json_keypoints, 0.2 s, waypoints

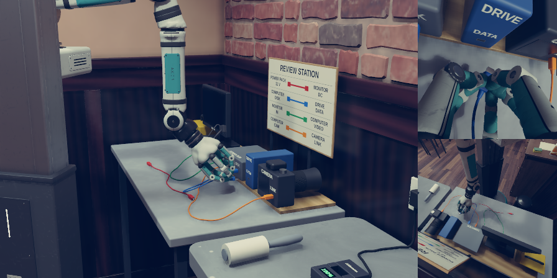R 242 -526 64, 13 -67 -73, -97 6 -22, 8, tips 0 -11 141, 6 -2 138, 7 8 140, -3 14 142, -13 -11 143. Base. Camera -1182 -823 550, 94 24 -24, 25 -97 -1
{"arm": {"points": [226.6, -446.2, 152.1, 255.5, -527.2, 67.2, 228.4, -525.6, 61.0], "thumb": [0.0, -10.7, 140.6], "index": [6.1, -2.2, 138.3], "middle": [6.5, 8.3, 140.4], "ring": [-2.8, 14.2, 142.2], "little": [-12.7, -11.0, 142.5]}, "base": [0.0, 0.0, 0.000]}

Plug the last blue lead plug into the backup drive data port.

{"arm": {"points": [234.5, -463.0, 144.1, 269.9, -539.7, 58.2, 250.4, -541.1, 53.8], "thumb": [0.0, 0.0, 133.6], "index": [-8.3, 2.5, 126.7], "middle": [-5.5, -7.7, 126.3], "ring": [5.2, -9.7, 125.2], "little": [7.1, 5.9, 125.7]}}
